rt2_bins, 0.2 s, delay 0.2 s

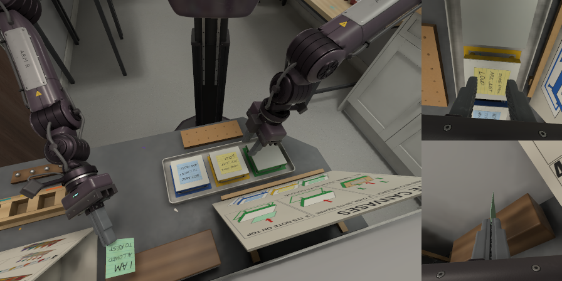R 692 -222 942, 80 49 -34, 20 -76 -61, 0. L 447 103 912, 7 -25 -97, 97 26 0, 36. Base. Camera 772 -25 1415, -56 3 -83, 2 100 2

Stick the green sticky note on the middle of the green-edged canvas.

0 128 127 128 128 128 128 255 128 128 128 128 128 128 171 128 128 128
